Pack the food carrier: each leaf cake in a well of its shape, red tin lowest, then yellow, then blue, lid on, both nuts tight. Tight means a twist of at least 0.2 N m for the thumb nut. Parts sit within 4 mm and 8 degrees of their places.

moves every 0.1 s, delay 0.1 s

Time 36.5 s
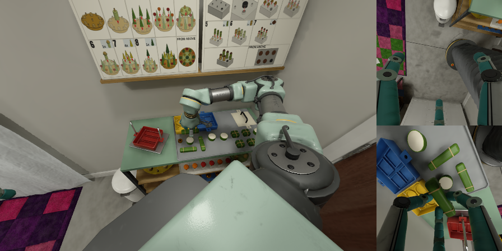C549 R502627358499598522417511445029t500477646i521512647m481510646e573565352 L393574250500600500564500577142t500582647i571459647m429459647e370532186 E461548

R439475511503510502500
R439475511504510502500
R439476512504510502500e435484506
R439481512504511502500e435482502
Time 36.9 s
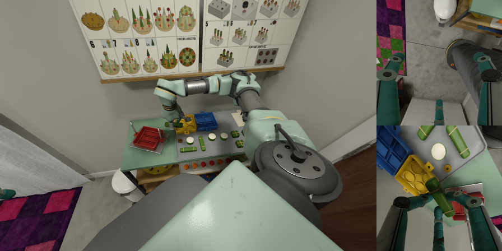C549 R481618362500597525411512456029t500477646i521512647m481509646e551562357 L393574250500600500564500577142t500582647i571459647m429459647e370532186 E461548

R442498511503510502500e437490497
R446517510503509502500e441503493
R456534508503507502500m506501498e453516491
R466543507502506502500
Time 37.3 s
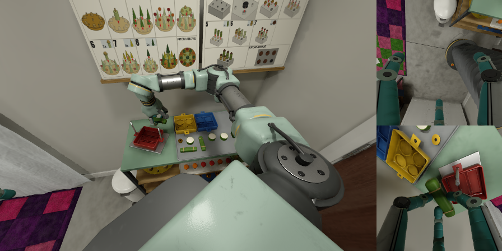C549 R462616366502596529407512466029t500477646i521512647m481509646e529558357 L393574250500600500564500577142t500582647i571459647m429459647e370532186 E461548

R476542505502504501500
R483535503501503501500e476519491
R489525502501502501500e482512493
R494515501e490506496
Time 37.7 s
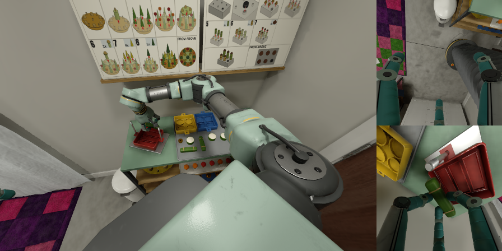C549 R449631368503595531404512474029t500478646i521512647m482509645e518566353 L393574250500600500564500577142t500582647i571459647m429459647e370532186 E461548

R498508500
hold
hold
hold
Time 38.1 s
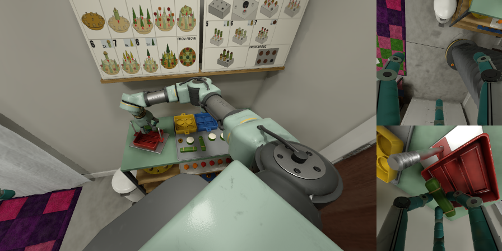C549 R447635369503595531404511475029t500478646i521512647m482509645e516567353 L393574250500600500564500577142t500582647i571459647m429459647e370532186 E461548

hold
hold
R502498500
hold
hold
R502499500
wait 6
Ri491494497m505501499
R501502500
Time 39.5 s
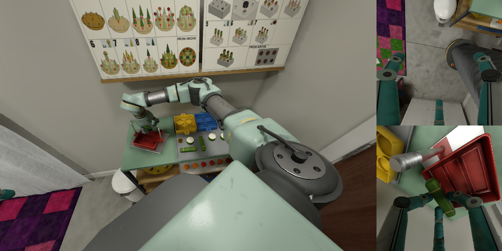C549 R448635369503595531404511475029t500478646i521512647m482509645e516567353 L393574250500600500564500577142t500582647i571459647m429459647e370532186 E461548

R500510500499500501500
R500517500498500501500i490495496m504498498
R500521500
R501519500
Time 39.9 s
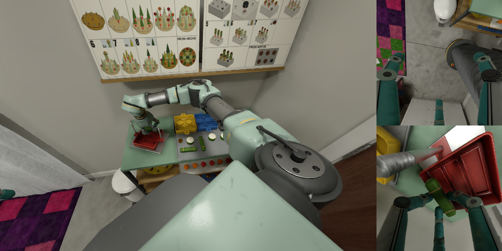C549 R447638369502595530404510475029t500478646i522512648m482510645e516570352 L393574250500600500564500577142t500582647i571459647m429459647e370532186 E461548

R501516500
R502510499
R503506497
R503503497499500499500m505501499
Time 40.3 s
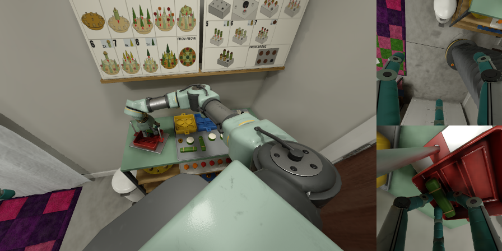C549 R447645369502596529404510475028t500478646i521512647m481508645e516574351 L393574250500600500564500577142t500582647i571459647m429459647e370532186 E461548

R502504499496500497500
R501504501495500496500t500502499i495497498m503501499
R500503501t500501500i499500500m500499500
Rt500498500i501501500m499500500
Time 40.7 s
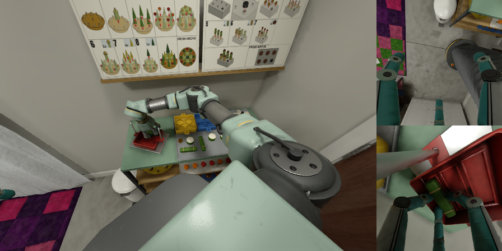C549 R448647369505596526404512474028t500478645i521512647m482509645e514574350 L393574250500600500564500577142t500582647i571459647m429459647e370532186 E461548

Rt500497500i503502500m497501500
Rt500496500i504503500m496502500
Rt500494500i507505500m493505501
Rt500493501i507505501m491507502
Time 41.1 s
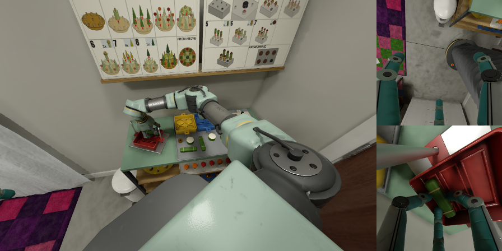C549 R447647369506597525404512474031t500475646i522512646m481508644e513574350 L393574250500600500564500577142t500582647i571459647m429459647e370532186 E461548

Ri508505501m490508503
Rt500496501i508505501m490507502
Rt500496501i508505502m491506502
R502497501t500496501i509506502
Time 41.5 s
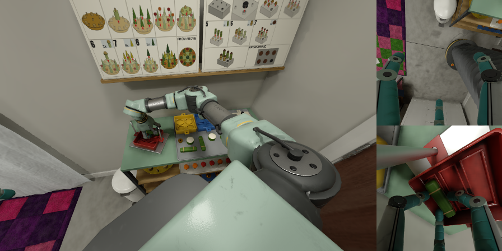C549 R447647369506597525404512474041t500470646i524513645m475515646e513574350 L393574250500600500564500577142t500582647i571459647m429459647e370532186 E461548

R502490501t500496501m493503501
R502481501i509506503
R502474501t500501500i500500501m500498500
R503475500t500505499i492495498m507494498
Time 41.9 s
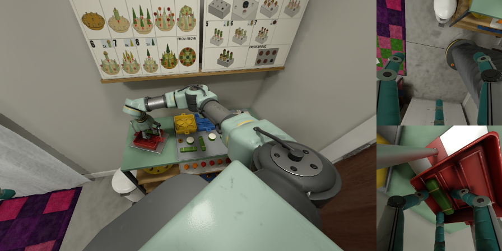C549 R447644369506597525404512474054t500467647i531519647m469520647e513573351 L393574250500600500564500577142t500582647i571459647m429459647e370532186 E461548

R502484499t500507498i489493497m510493497
R502493499
Rt500498501i501501501m499500501
hold
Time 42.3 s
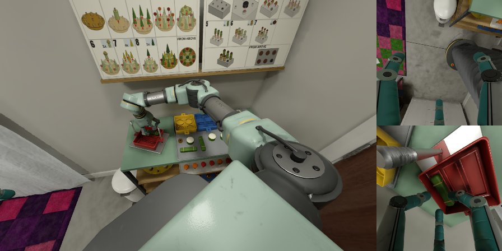C549 R448638369506597525404512474037t500473645i523513645m477513645e514569352 L393574250500600500564500577142t500582647i571459647m429459647e370532186 E461548

hold
Rt500498500
Ri501500500
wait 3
R504490499
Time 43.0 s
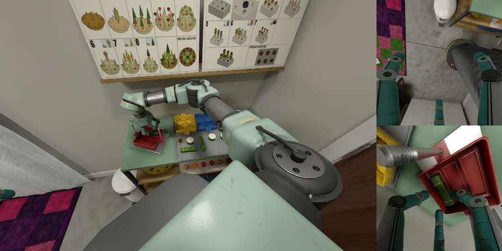C549 R448638369506597525404512474046t500469646i527515647m473515647e514569352 L393574250500600500564500577142t500582647i571459647m429459647e370532186 E461548

R507480498499501501500
R515463496498501501500
R523452494497501502500
R529444493497501502500
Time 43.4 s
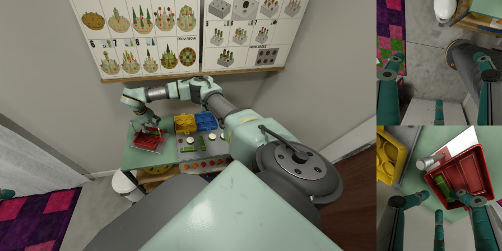C549 R451631368505597524404511475046t500469646i527515647m473515647e517565353 L393574250500600500564500577142t500582647i571459647m429459647e370532186 E461548

R534445491497501503500
R541454489496502503500
R549468487495502504500
R555491486494502504500
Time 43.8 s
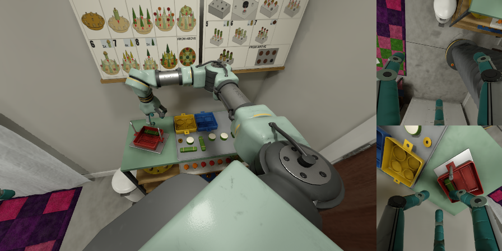C549 R462613365502598520403507476046t500469646i527515647m473515647e530555357 L393574250500600500564500577142t500582647i571459647m429459647e370532186 E461548

R557511486493502505500
R557525485493502505500
R557529485493503505500
R557530485494502504500
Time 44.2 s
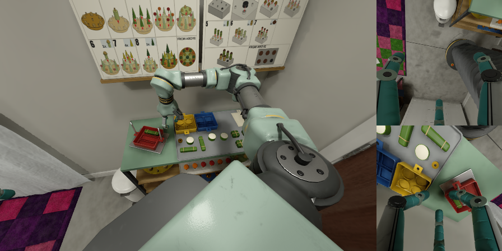C549 R481617360496599512402499478046t500469646i527515647m473515647e551558357 L393574250500600500564500577142t500582647i571459647m429459647e370532186 E461548

R557529485494502504500
R556530484494502504500
R555529485494503505500
R553528485494502505500
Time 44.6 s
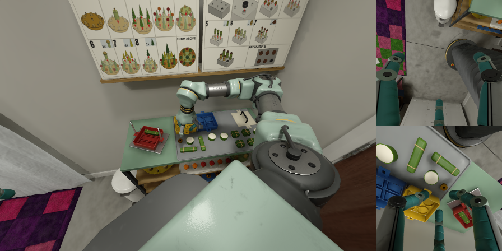C549 R500628355491599506402492481046t500469646i527515647m473515647e573564352 L393573250500600500564500577142t500582647i571459647m429459647e370532186 E461548

R549525487494502504500
R542521488495502503500
R533517490496501502500
R524512493498501502500
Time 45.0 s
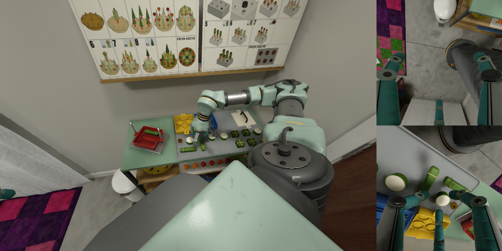C549 R516637351486599499402486484046t500469646i527515647m473515647e591564342 L393573250500600500564500577142t500582647i571459647m429459647e369532186 E461548

R515508495
R508503497499500501500
hold
hold
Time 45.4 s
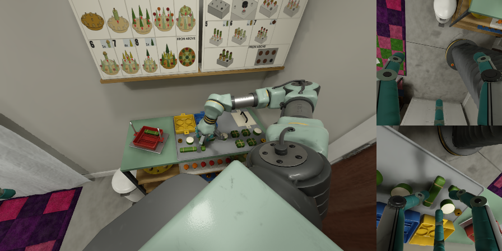C549 R522640349485599498402484485046t500469646i527515647m473515647e597563339 L392574250500600500564500577142t500582647i571459647m429459647e369532186 E461548

hold
R501499500
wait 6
R500505498
R500512498
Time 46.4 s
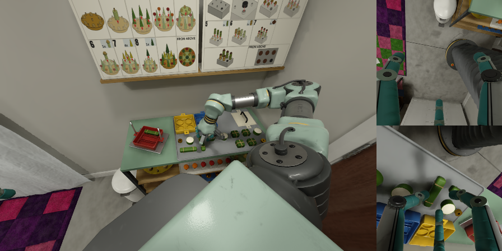C549 R522640349485599497402484485046t500469646i527515647m473515647e598563338 L393573250500600500564500577142t500582647i571459647m429459647e369532186 E461548

R500520498
R500523498501500500500
R500521498
R500515499
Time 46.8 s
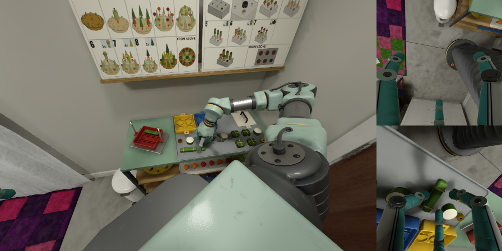C549 R522646349485599497402484485046t500469646i527515647m473515647e597565339 L393573250500600500564500577142t500582647i571459647m429459647e369532186 E461548

hold
hold
R500499499
Rt500504500i496498500m504498500
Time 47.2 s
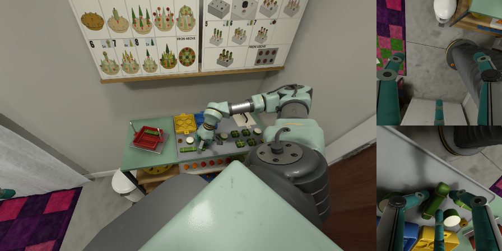C549 R522650349485599498402485485046t500469646i527515647m473515647e596567339 L393574250500600500564500577142t500582647i571459647m429459647e370532186 E461548

Rt500510500
Rt500505500i496497500m504498500
Rt500505500i495497500m504498500
Rt500499500m504497500
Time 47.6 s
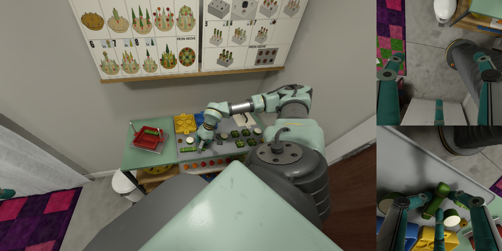C549 R522650349485599498402485485037t500475647i523514647m477514647e596567339 L393574250500600500564500577142t500582647i571459647m429459647e370532186 E461548

Rt500501500i499499500m501499500
Rt500504499i496497498m504497498
Rt500507498i494496497m506496497
hold
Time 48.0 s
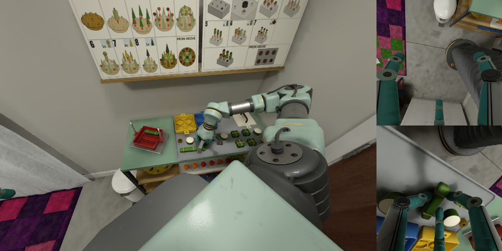C549 R522650349485599498402485485033t500475647i521512647m479513646e596567339 L393574250500600500564500577142t500582647i571459647m429459647e370532186 E461548

Rt500507498i494496498m506496498
hold
Ri496496498
Rm503496498
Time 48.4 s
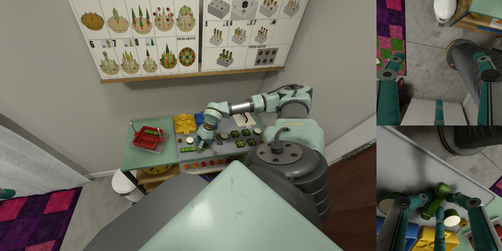C549 R522650349485599498402485485028t500476647i517512646m483512645e596567339 L393574250500600500564500577142t500582647i571459647m429459647e369532186 E461548

hold
hold
hold
R499499499i498496499m501496499
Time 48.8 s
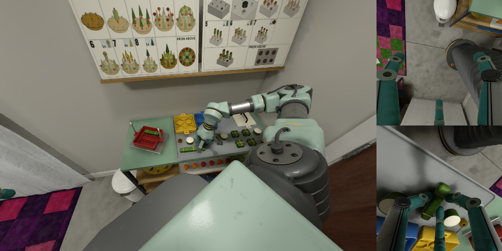C549 R522650349485599498402485485027t500476647i517512645m483512645e596567339 L393574250500600500564500577142t500582647i571459647m429459647e369532186 E461548

hold
hold
hold
R499490499e498496502
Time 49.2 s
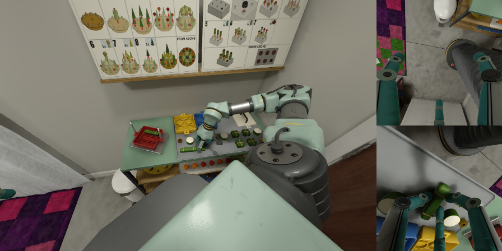C549 R521650349485599498402485485028t500476647i517512645m483512645e596567339 L393574250500600500564500577142t500582647i571459647m429459647e369532186 E461548

R495481499500498500500t500507497i499495498e496493504
R482468499499492499500
R468461499498486499500
R456458499498481499500
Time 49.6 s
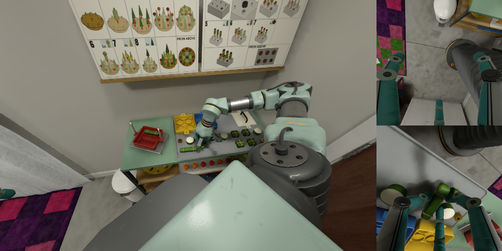C549 R518643349485599497403485480028t500476647i517511645m483511645e594565340 L392573250500600500564500577142t500582647i571459647m429459647e369532186 E461548

R451459500498479499500i497497499m503497499
R449460500498478499500
R449461499497478499500
R449461499497478500500
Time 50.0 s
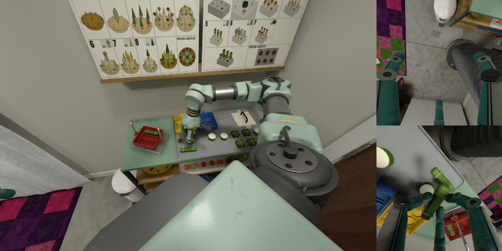C549 R501629349488599491411485457027t500476647i517512645m483512645e581565348 L393574250500600500564500577142t500582647i571459647m429459647e370532186 E461548

R449461499497478501500
R449461499497478501500
R449463499497477502500
R449471499496478502500
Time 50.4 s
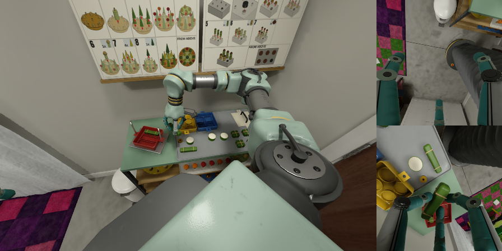C549 R483616349491598484426483435027t500476647i517512645m483512645e562561355 L393573250500600500564500577142t500582647i571459647m429459647e370532186 E461548

R449482499496478502500
R449493500496478503500
R450502500496478503500
R452515500496479504500
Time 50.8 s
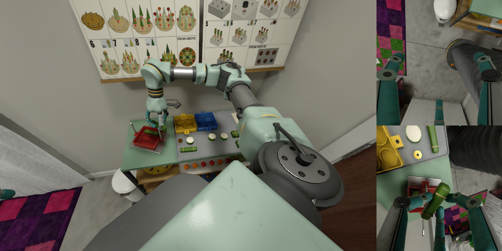C549 R466610349494597477446477419027t500476647i517512645m483512645e542556358 L393574250500600500564500577142t500582647i571459647m429459647e370532186 E461548

R455528500497481504500
R463540499497484504500
R471546499498487503500
R480544500499491502500
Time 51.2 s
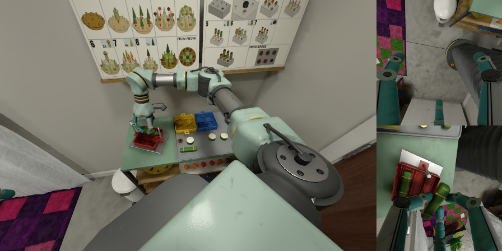C549 R450621348496596471467471410027t500476647i517512645m483512645e524560356 L393574250500600500564500577142t500582647i571459647m429459647e370532186 E461548

R486537500499494502500
R492526500500496502500
R495516499
R498508499
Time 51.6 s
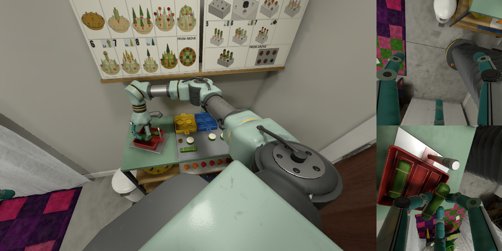C549 R445633348497595469474470408027t500476647i517512645m483512645e516568352 L393574250500600500564500577142t500582647i571459647m429459647e370532186 E461548

R500502500500500500500
hold
hold
hold
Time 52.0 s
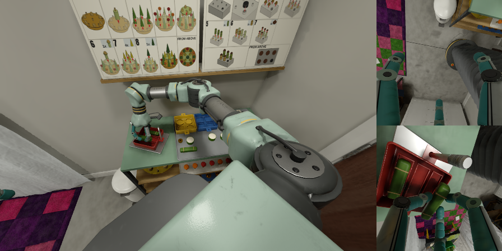C549 R444635349497595469475470408027t500476647i517512645m483512645e515569352 L393574250500600500564500577142t500582647i571459647m429459647e370532186 E461548

hold
hold
R502498499
hold
hold
R502499500
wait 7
R502506499502500501500
R503515500504500501500
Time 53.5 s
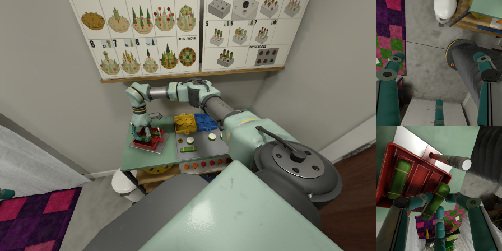C549 R445635349497595469475470408027t500476647i517512645m483512645e515569352 L393574250500600500564500577142t500582647i571459647m429459647e370532186 E461548

R503521500
R503522500
R502518500
R501514500
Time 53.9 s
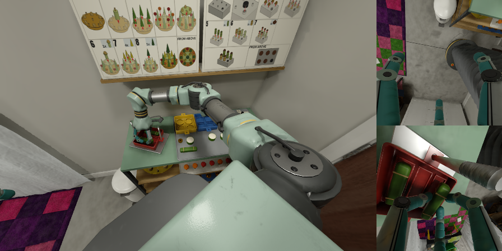C549 R445641349497596472475472407027t500476647i517512645m483512645e516572351 L393574250500600500564500577142t500582647i571459647m429459647e370532186 E461548

R500507501
R499503501501500501500
R500504500503501502500
R501505499505501504500t500505499m502497499
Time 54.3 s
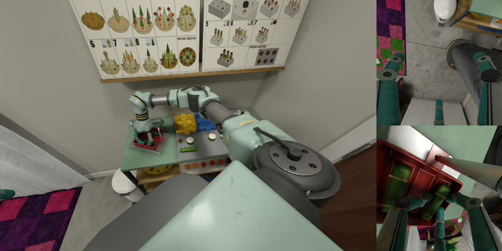C549 R445645349496596473475473407027t500476647i517512645m483512645e515575351 L393574250500600500564500577142t500582647i571459647m429459647e370532186 E461548

R502504498t500502500i499499500m501499500
R502501499503500503500t500499500i501501500m499500500
R502501499501500501500t500497500i502501500m498501500
Rt500496500i504502500m497502500
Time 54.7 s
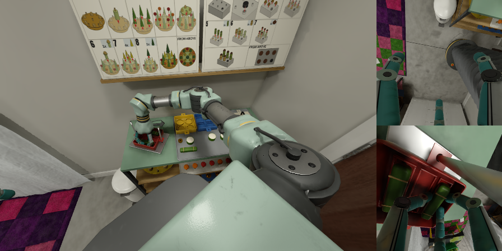C549 R445647349493597477475476406028t500476647i517512645m483512646e517576351 L393573250500600500564500577142t500582647i571459647m429459647e370532186 E461548

Rt500494500i505503501m496503500
Rt500492501i509504502m491504501
Rt500490501i512505503m489504502
Rt500490501i514505503m488505502
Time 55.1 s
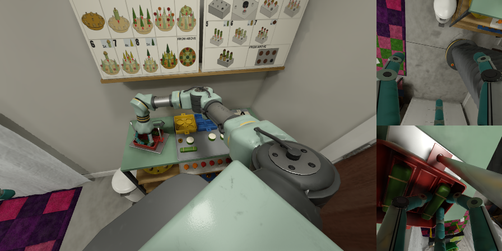C549 R445647350492597477475476406030t500475645i518512644m481513645e518576351 L393574250500600500564500577142t500582647i571459647m429459647e370532186 E461548

Rt500489502i513506503m490505502
R501500498t500488502i511507502m492505501
R501493498t500494502m495504501
R501483497t500503500
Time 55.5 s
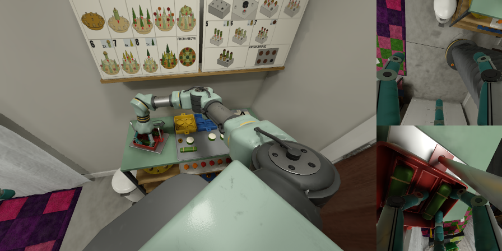C549 R445647350492597478475476406051t500465647i529515647m470516647e518576351 L393574250500600500564500577142t500582647i571459647m429459647e370532186 E461548

R501475497t500505500m499502501
R501473498i501503500m501501500
R501480499t500502500i498501500m503499500
R501489500i495498500m505498500
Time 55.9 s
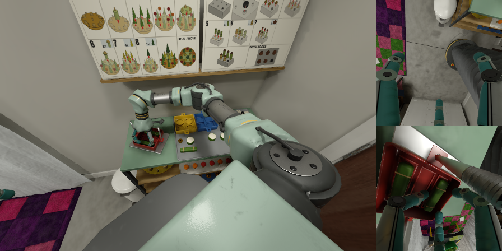C549 R445641349492597477475476406055t500468647i533519647m468518647e519572352 L393573250500600500564500577142t500582647i571459647m429459647e370532186 E461548

Ri494497500
Rm503498500
Ri497498499
hold
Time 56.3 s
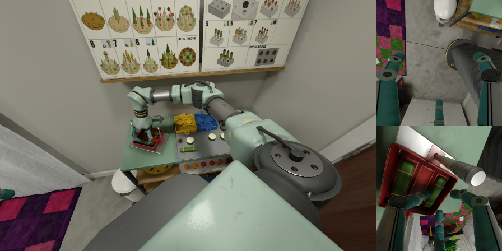C549 R445638349493597477475476406048t500469647i528516647m472516647e519571353 L393574250500600500564500577142t500582647i571459647m429459647e370532186 E461548

hold
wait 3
R504489499
R508478498501499500500
R516461497502497500500
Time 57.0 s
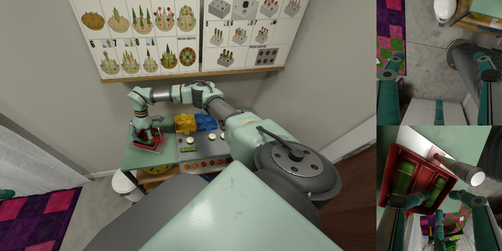C549 R445638349493597477475476406046t500469647i526515646m473515647e519571353 L393574250500600500564500577142t500582647i571459647m429459647e370532186 E461548

R523449495503495500500
R530441494504494500500
R534442493504494500500
R543457491505492500500
